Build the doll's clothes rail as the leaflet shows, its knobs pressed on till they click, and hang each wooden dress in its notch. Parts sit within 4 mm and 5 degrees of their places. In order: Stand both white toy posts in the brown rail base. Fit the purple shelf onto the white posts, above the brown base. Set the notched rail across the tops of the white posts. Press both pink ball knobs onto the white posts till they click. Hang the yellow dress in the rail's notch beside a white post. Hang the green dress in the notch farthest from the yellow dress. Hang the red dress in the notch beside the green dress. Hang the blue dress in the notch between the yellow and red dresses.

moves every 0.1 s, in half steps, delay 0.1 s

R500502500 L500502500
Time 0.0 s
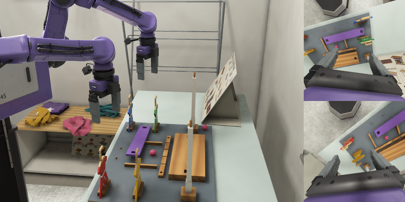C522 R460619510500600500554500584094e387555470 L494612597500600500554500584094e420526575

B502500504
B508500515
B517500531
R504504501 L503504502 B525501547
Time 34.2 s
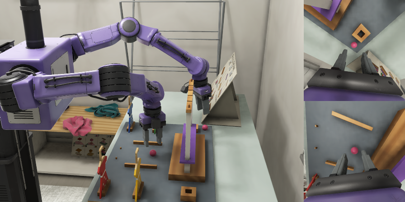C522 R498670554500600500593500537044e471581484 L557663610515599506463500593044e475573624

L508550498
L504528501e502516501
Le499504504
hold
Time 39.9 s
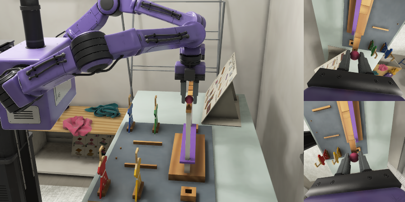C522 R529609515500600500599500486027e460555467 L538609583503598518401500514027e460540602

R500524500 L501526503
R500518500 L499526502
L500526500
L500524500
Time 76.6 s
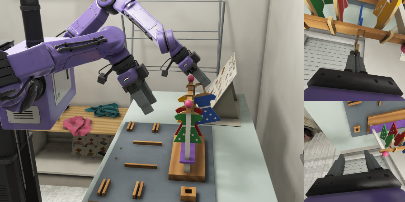C522 R497600483550586493514500599060e415556423 L548609554564576491514500599005e459540616

L461518505505502535500
hold
hold
hold
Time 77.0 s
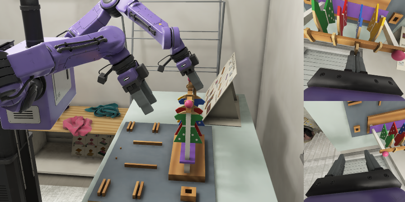C522 R497600483550586493514500599060e415556423 L543611554550587493514500599005e461542617

L499502502
hold
L499504502
L496508502
L493516503
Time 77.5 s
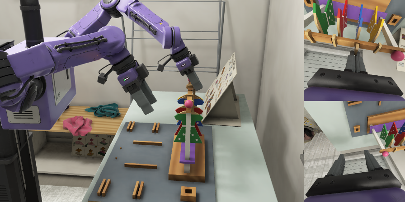C522 R497600483550586493514500599060e415556423 L542612554549587493514500599005e461542618

L492522502
L494524501
hold
L500512500500500500517
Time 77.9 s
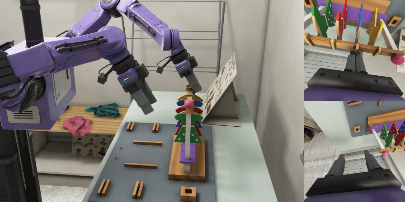C522 R497600483550586493514500599060e415556423 L541614555549587493514500599005e461542618

L500506500
hold
hold
L497500501
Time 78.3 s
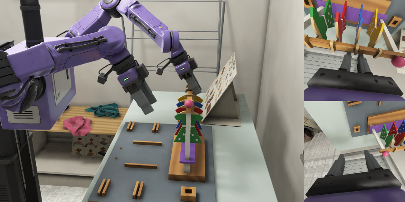C522 R497600483550586493514500599060e415556423 L541615555549587493514500599022e461542617

L489484502
L479466503500500500507e482484516
L465442505e469472525
L455426506500500500531e459466528
L447408507e450458531
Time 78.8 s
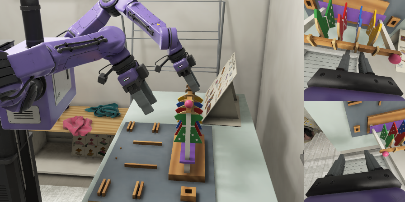C522 R497600483550586493514500599060e415556423 L538610555549587493514500599044e458539620

L443402509e445458531
L448410508e450464527
L457428507e460472519
L473456504
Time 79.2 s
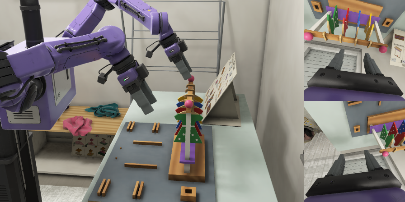C522 R497600483550586493514500599060e415556423 L531597556550587493514500599060e452534623

hold
hold
hold
hold
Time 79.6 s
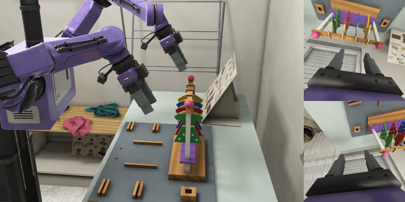C522 R497600483550586493514500599060e415556423 L528591556549587493514500599060e449532625

hold
hold
hold
hold
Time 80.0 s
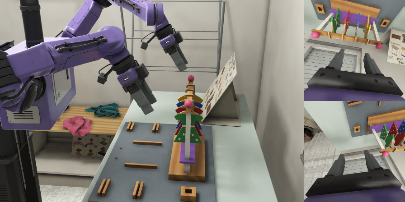C522 R497600483550586493514500599060e415556423 L528591556549587493514500599060e449532625

hold
hold
hold
hold
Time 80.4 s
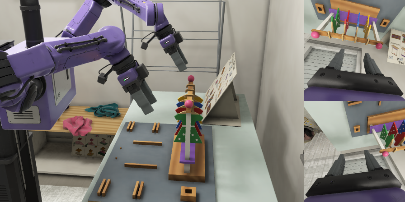C522 R497600483550586493514500599060e415556423 L528591556549587493514500599060e449532625

done
